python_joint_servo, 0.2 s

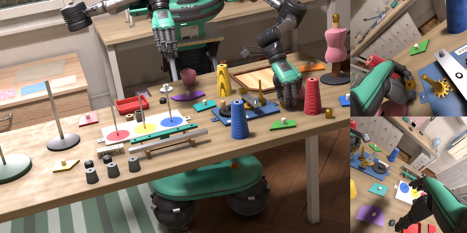R joints 89 51 -70 129 57 -92 72, 452 -95 205, 1 -1 -100, 100 0 1, 96, tips 15 -12 123, 21 106 124, 4 106 125, -13 107 122, -28 104 102. L joints 62 37 -58 82 31 -71 56, 636 234 17, 0 0 -100, -97 -26 0, 22, tips 15 -28 124, 24 -64 126, 6 -65 125, -10 -43 56, -22 -42 51. Torso joints 224. Camera 2001 -187 671, -91 4 -42, 11 98 -14
right.servo_j([1.547, 0.898, -1.226, 2.253, 0.991, -1.613, 1.261])
right.gripper.move(0.096)
right.move_thumb(0.015, -0.012, 0.123)
right.move_index(0.021, 0.106, 0.124)
right.move_middle(0.004, 0.106, 0.125)
right.move_ring(-0.013, 0.107, 0.122)
right.move_little(-0.028, 0.104, 0.102)
left.servo_j([1.082, 0.653, -1.019, 1.440, 0.537, -1.240, 0.971])
left.gripper.move(0.022)
left.move_thumb(0.015, -0.028, 0.124)
left.move_index(0.024, -0.064, 0.126)
left.move_middle(0.006, -0.065, 0.125)
left.move_ring(-0.010, -0.043, 0.056)
left.move_little(-0.022, -0.042, 0.051)
torso.move(0.224)

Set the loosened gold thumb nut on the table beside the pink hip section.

left.servo_j([1.082, 0.653, -1.020, 1.438, 0.537, -1.240, 0.970])
left.gripper.move(0.007)
left.move_thumb(0.015, -0.035, 0.122)
left.move_index(0.024, -0.061, 0.125)
left.move_middle(0.006, -0.062, 0.124)
